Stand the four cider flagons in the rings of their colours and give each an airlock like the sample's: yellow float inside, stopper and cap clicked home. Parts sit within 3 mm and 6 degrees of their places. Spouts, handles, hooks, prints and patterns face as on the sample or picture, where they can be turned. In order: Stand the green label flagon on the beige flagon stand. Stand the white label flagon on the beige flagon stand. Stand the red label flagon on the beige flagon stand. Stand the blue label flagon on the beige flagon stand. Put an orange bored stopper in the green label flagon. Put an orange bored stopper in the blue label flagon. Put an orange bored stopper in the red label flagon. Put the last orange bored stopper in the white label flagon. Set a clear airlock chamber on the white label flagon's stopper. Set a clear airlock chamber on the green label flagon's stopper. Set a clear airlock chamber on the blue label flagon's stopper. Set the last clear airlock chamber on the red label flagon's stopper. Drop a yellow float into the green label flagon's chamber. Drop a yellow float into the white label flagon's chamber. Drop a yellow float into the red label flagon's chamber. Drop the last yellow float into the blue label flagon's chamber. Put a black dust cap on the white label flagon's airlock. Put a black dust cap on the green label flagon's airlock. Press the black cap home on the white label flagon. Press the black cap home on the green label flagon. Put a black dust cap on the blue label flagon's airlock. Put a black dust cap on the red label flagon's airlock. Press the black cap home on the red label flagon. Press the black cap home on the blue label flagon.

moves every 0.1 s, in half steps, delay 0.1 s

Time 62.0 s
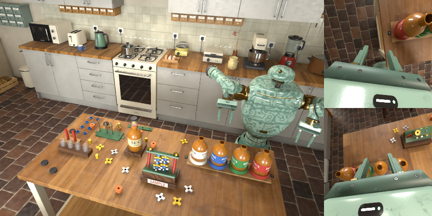C534 R591691502482573434404500527054e590658610 L710720491476592468420500560054e794683516

B503470500
R500498500 B504465500
B504461500
B504456500
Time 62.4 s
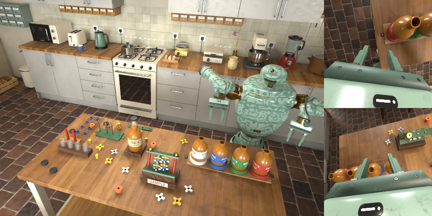C534 R580691504482573434404500527054e577658612 L699720493476592468420500560054e781683518

B505453500
B505449500
B506446500
B506444500
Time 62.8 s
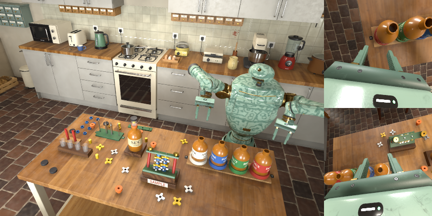C534 R557691508482573434404500527054e556658616 L676720497476592468420500560054e760683522

B506441500
B506439500
B507438500
B507436500
